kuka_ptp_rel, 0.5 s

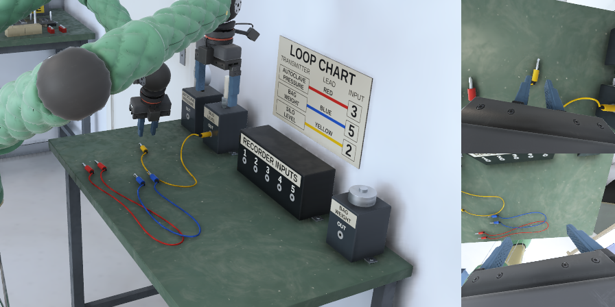R joints 10 117 9 117 122 -93 28, 527 -521 1166, 0 0 -100, 0 -100 0, 110. L joints 117 10 -115 111 -76 83 -14, 619 -85 892, 9 33 -94, 96 -26 0, 28. Torso joints 526. Camera -408 -1695 1704, 59 69 -42, 78 -62 6

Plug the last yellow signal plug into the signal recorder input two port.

L: PTP_REL {A1 -0.23, A2 -0.44, A3 -0.89, A4 0.25, A5 -0.16, A6 -0.89, A7 1.38}
